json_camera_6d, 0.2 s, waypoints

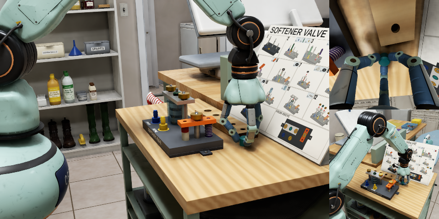R 193 68 918, 5 96 26, 92 5 -38, 20, tips 0 -17 145, 16 9 146, -16 9 146. Base. Camera 340, -5 -96 -26
{"arm": {"position": [0.193, 0.068, 0.918], "rotation": [0.382, -0.265, 0.885, 0.922, 0.053, -0.383], "gripper": 0.020, "thumb": [0.000, -0.017, 0.145], "index": [0.016, 0.009, 0.146], "middle": [-0.016, 0.009, 0.146]}, "base": [0.000, 0.000, 0.000]}

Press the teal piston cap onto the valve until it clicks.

{"arm": {"position": [0.189, 0.046, 0.914], "rotation": [0.390, -0.260, 0.883, 0.919, 0.051, -0.390], "gripper": 0.006, "thumb": [0.000, -0.007, 0.140], "index": [0.000, 0.000, 0.137], "middle": [-0.001, 0.001, 0.138]}, "base": [-0.001, 0.000, 0.000]}
